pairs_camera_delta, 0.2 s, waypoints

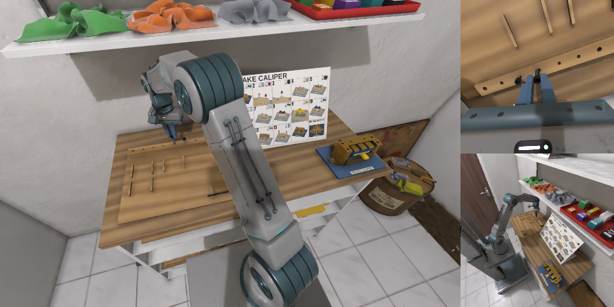R -232 -74 762, -1 66 75, -100 -3 2, 12. Base. Head -15 49. Camera 611, 0 -66 -75

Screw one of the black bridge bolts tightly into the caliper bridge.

position x=+90 y=+2 z=-28 rotation rx=-0.3 ry=+4.7 rz=+4.7 grip=-12 | base forward=+0 left=+0 turn_left=+0.0 | head pan=+0.1 tilt=+0.0
